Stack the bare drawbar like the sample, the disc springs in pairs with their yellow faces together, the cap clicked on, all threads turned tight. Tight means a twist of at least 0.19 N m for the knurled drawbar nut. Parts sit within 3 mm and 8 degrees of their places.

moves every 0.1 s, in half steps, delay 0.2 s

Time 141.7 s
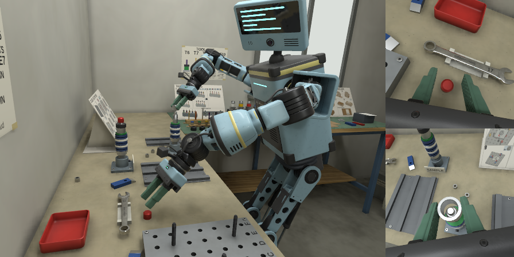C514 R478558564442571459442500581035e526497658 L468602421436570470457500590042e572529437

R499532497
R500532500
R499528502
R500536500
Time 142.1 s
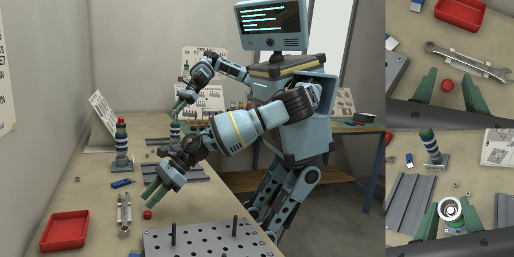C514 R477563563442571459442500581035e524500656 L468602421436570470457500590042e572529437

R500546500
R500536500
R500520500500500500516
hold
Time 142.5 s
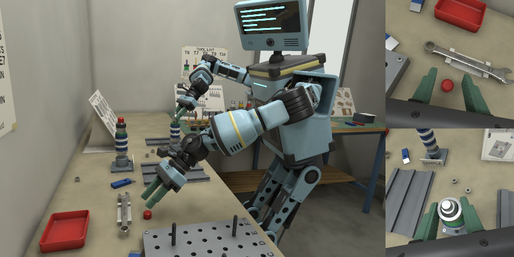C514 R477573563442571459442500581034e522505656 L468602421436570470457500590042e572529437

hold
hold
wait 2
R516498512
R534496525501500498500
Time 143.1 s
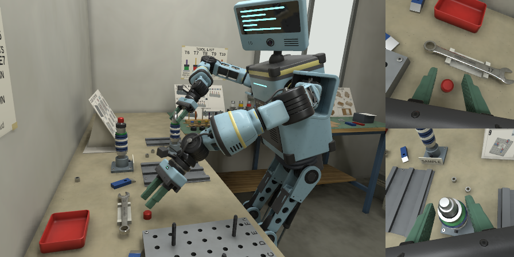C514 R477574563442571459442500581050e521507656 L468602421436570470457500590042e572529437

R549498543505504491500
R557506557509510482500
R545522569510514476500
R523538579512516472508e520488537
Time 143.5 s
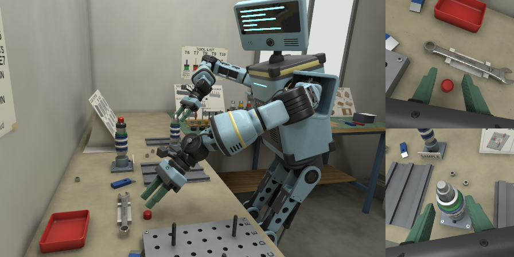C514 R484573568444573461443500582050e523505660 L468602421436570470457500590042e572529437

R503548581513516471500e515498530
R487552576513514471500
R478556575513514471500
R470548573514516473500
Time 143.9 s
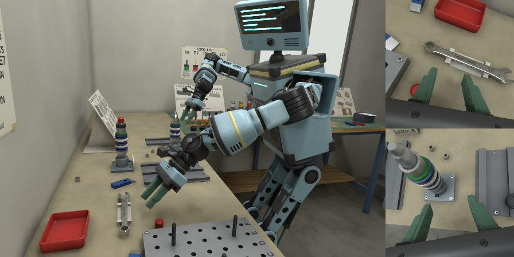C514 R490580584456585473453504588058e528503668 L468602421436570470457500590042e572529437

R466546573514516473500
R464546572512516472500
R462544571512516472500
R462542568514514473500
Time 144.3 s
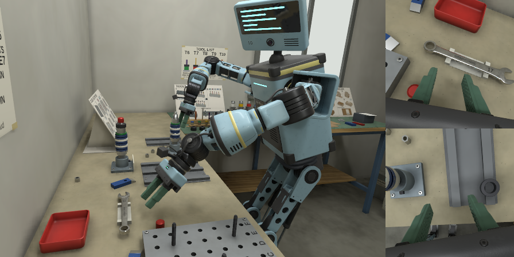C514 R484592601473595486464504593058e528508672 L468602421436570470457500590042e572529437

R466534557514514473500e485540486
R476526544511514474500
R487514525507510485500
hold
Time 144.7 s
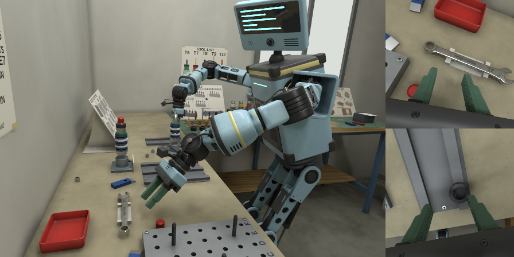C514 R476601615493600497476501597058e525515671 L468602421436570470457500590042e572529437

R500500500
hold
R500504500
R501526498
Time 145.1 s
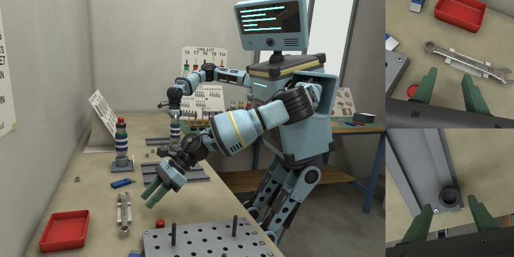C514 R475602619500600500480500598058e524518669 L468602421436570470457500590042e572529437

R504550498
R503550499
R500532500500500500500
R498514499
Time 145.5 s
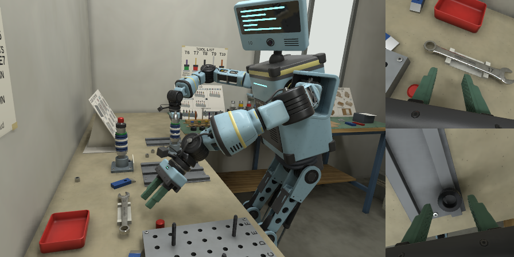C514 R475607618500600500480500598058e523521668 L468602421436570470457500590042e572529437

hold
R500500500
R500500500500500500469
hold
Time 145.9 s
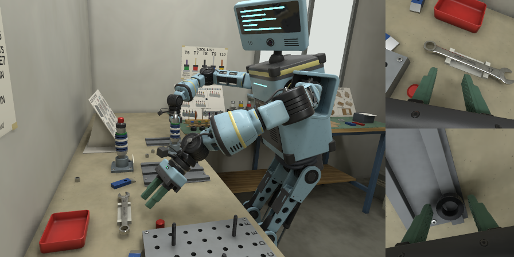C514 R475613618500600500480500598058e523524668 L468602421436570470457500590042e572529437

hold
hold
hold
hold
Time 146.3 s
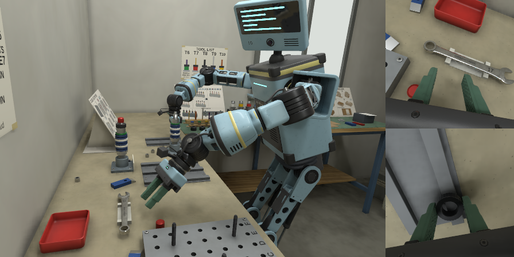C514 R475613618500600500480500598041e523524668 L468602421436570470457500590042e572529437

R501476498e502482501 L507500492500486500500
R500450496e503468502 L515500483500472500500
R499426483500496500500e504462498 L522498478500468500500
R500416465501492498500e502462489 L528498473500468500500
R500412446500488500500e497458475 L530498469500468500500
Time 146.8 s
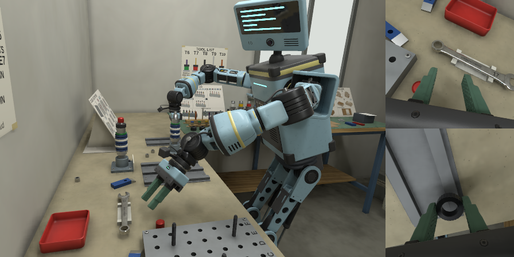C514 R475605617500600500480500598041e523520668 L470602418440570461446500584042e572529437

R501418436500486500500e492460463 L532502470500468500500
R499416432500486500500e492462455 L527498474500468500500
R500420430501486498500e492468451 L521498480500470500500
R498418429500488500500e492468446 L511498490500482500500
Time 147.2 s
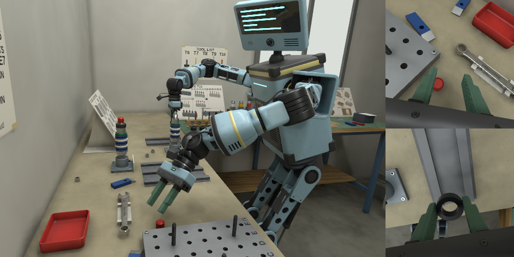C514 R475587605500600500471500596041e523511663 L477602412451570448427500568042e573530436

R501422428500488500500e495468443
R503426425500486500500e498466438
R504434419500486500500
R510452410500488500500
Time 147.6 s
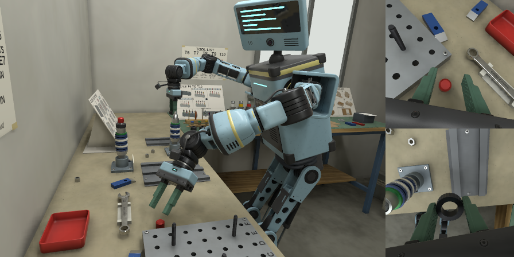C514 R475571592500600500463500593041e521504651 L479602410458571443420500560042e572530437

R514464406500488500500 L500500500
R516484419500486500500e502494431
R514498438499488502500
R508500467499494502500
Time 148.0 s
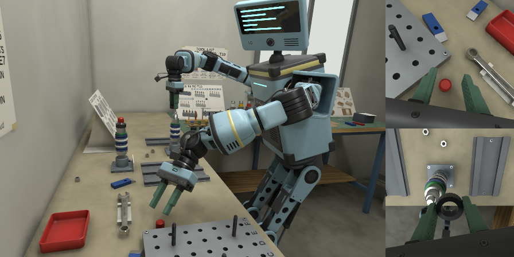C514 R477559570501600500452500588041e520501635 L479602410458571443420500560042e572530437

R503502490
hold
hold
R502508501
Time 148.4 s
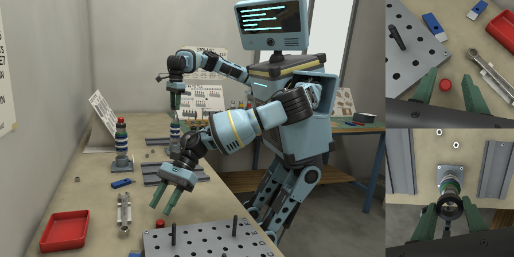C514 R479559564500600500449500586041e521500628 L479602410458571443420500560042e572530437

R503514502
R502512504
R501506503
hold
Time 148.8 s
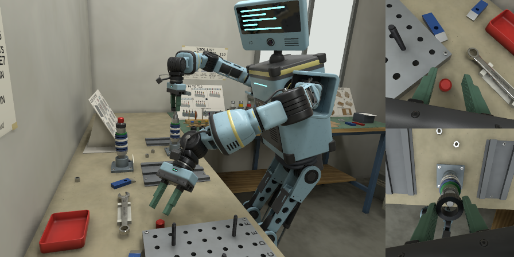C514 R479561564500600500449500586041e521501628 L479602410458571443420500560042e572530437

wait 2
R500500500
R503502499
R503506499
R502510501
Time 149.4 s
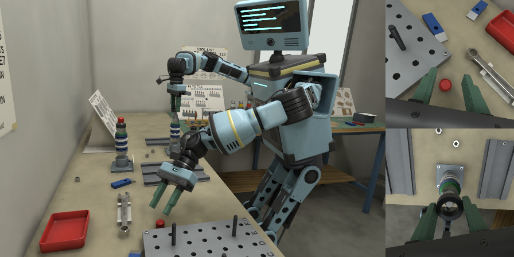C514 R479562564500600500449500586041e520501629 L479602410458571443420500560042e572530437

R500510500
R500510500
R500510500
R500510500
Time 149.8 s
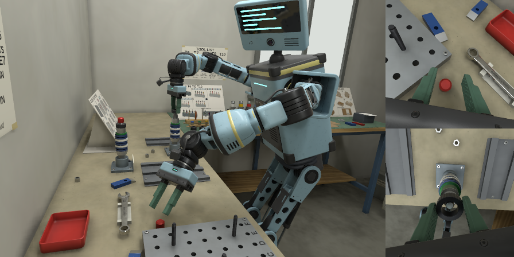C514 R480564564500600500449500586041e520502629 L479602410458571443420500560042e572530437

R500510500
R500512500
R500512500
R502512501
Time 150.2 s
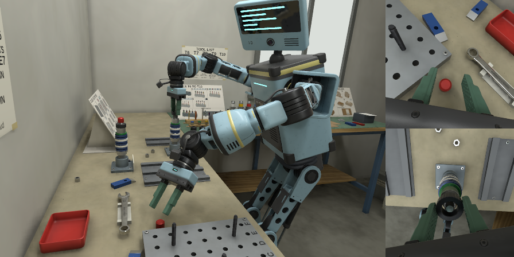C514 R480566564500600500449500586041e520504629 L479602410458571443420500560042e572530437

R502510501
R502510501
R502510501e499500497
R502498501
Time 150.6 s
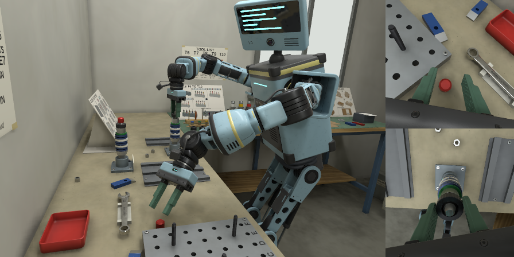C514 R479569564499600500449500586041e519505630 L479602410458571443420500560042e572530437

hold
hold
hold
hold
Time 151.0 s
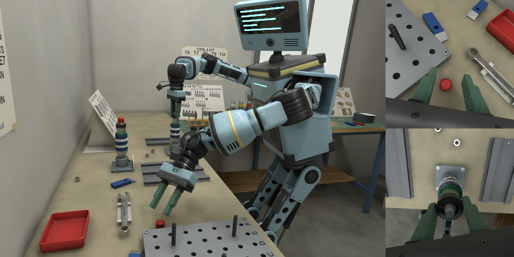C514 R479569564499600500449500586041e519504629 L479602410458571443420500560042e572530437

hold
R502500501499546497500
R502502501499592497500
R502502501498608499500e503488495
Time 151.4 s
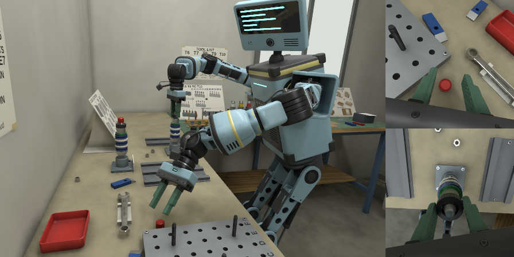C514 R479569564499600500452500588041e519504629 L479602410458571443420500560042e572530437

R502502501498610499500
R502502501498612499500e506482494
R502502501498610499500
R502502501498610499500e506484494
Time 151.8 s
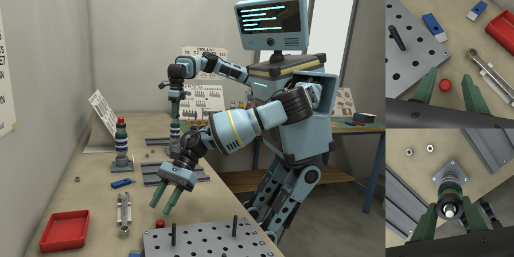C514 R479569564499600500531500595041e520502629 L479602410458571443420500560042e572529437

R502502501498610499500
R500502500498612499500e510480492
R500502500498612499500
R500502500498610499500e510482492
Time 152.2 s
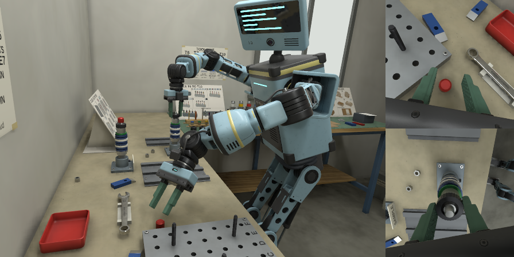C514 R479569564499600500587500550041e521499627 L479602410458571443420500560042e572530437

R502502501498610499500
R502502501500610500500e511478486
R501502503500610500500e513474482
R499502502500610500500
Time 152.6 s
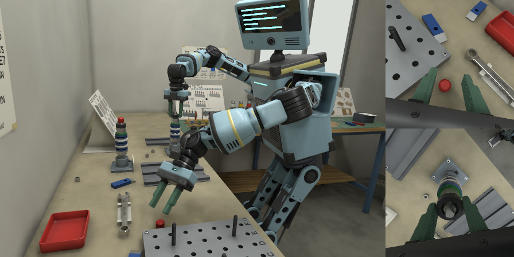C514 R479569564499600499591500459041e523495625 L479601410457571443420500560042e572529438

R501502503500610500500e515478479
R499502502500608500500
R499502502498604499500e504494493
R499502502498600499500
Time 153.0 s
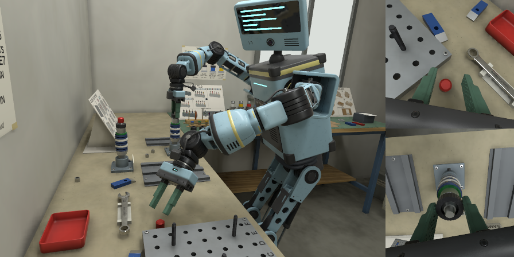C514 R479569564499600500531500405041e526490621 L479601410458571443420500560042e572530437

R501502503498600499500e501498498
R501502503498602499500e494506506
R501502503498600499500
R501502503498600499500e497502501
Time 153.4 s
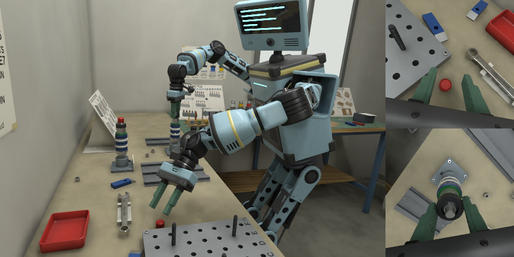C514 R479569564499600500457500410041e528488619 L479602410458571443420500560042e572530437

R501502503498600499500e496504502
R501502503498602499500
R501502503500606500500
R501502503500596500500
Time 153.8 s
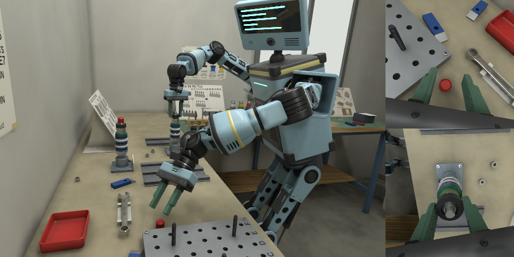C514 R479569564500600500410500456041e527489619 L479602410458571443420500560042e572529437

R501502503500554500500
R501502503502516501500
hold
hold
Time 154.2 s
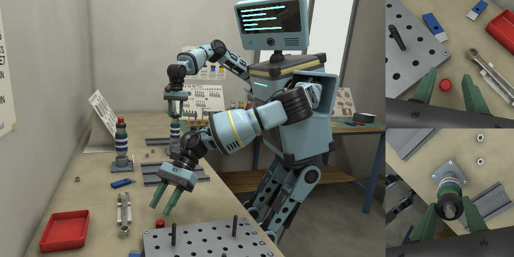C514 R479569564500600500402500517040e528487617 L479602410458571443420500560042e572529437

R500500500500500500500
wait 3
R500500500500500500510
hold
hold
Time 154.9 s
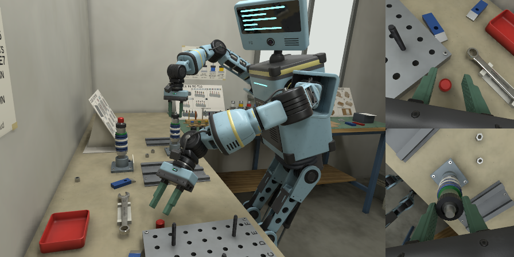C514 R479569564500600500402500519040e529487617 L479602410458571443420500560042e572529437

hold
R500500500500490500500
R502502501500450500500e476528532
R502502501502408501500e465552551 Le500500500
